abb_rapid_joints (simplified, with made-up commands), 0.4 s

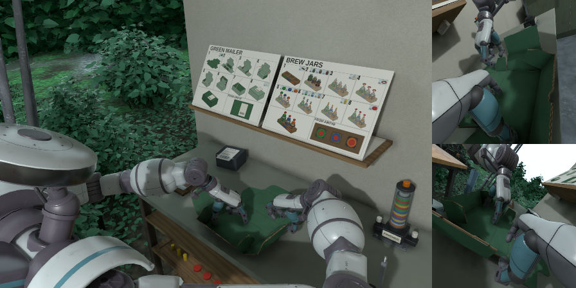R joints 102 47 -77 81 117 -58 -60, 806 -172 44, 3 17 -99, 16 97 17, 25, tips 24 27 131, 25 91 136, 8 54 93. L joints 88 37 -64 104 63 -63 4, 732 12 21, 1 1 -100, -58 82 0, 67, tips 21 2 154, 21 -117 154, 8 -54 91. Torso joints 382. Camera -79 -652 918, 67 58 -46, 63 -77 -7
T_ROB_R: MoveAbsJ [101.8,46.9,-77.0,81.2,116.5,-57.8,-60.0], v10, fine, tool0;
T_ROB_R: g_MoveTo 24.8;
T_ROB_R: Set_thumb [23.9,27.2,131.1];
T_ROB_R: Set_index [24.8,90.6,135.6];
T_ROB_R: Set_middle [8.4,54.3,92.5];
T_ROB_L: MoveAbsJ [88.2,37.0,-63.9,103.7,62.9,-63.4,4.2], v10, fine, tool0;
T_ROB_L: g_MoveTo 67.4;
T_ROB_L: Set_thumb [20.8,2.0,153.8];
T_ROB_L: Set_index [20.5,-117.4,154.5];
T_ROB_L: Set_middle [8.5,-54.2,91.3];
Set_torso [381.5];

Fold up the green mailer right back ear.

T_ROB_R: MoveAbsJ [97.6,46.2,-71.7,80.2,124.4,-55.6,-66.3], v80, fine, tool0;
T_ROB_R: g_MoveTo 19.9;
T_ROB_R: Set_thumb [24.9,31.9,131.7];
T_ROB_R: Set_index [24.8,90.7,135.6];
T_ROB_R: Set_middle [8.4,55.0,93.1];
T_ROB_L: MoveAbsJ [88.0,36.3,-64.9,102.3,62.8,-64.1,3.7], v30, fine, tool0;
T_ROB_L: g_MoveTo 67.6;
T_ROB_L: Set_thumb [21.4,2.1,153.8];
T_ROB_L: Set_index [21.4,-117.6,154.8];
T_ROB_L: Set_middle [8.5,-54.2,90.5];
Set_torso [380.6];
